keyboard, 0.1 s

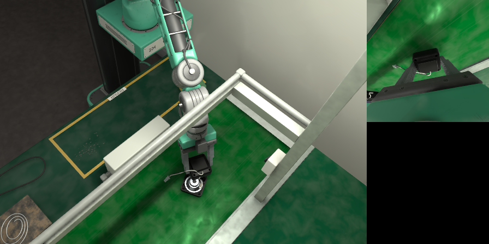R 102 951 426, 12 94 -32, 93 0 37, 72. Camera 1767, 5 85 53, 100 -6 0

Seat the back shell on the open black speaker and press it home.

> a5 s6 q7 x5
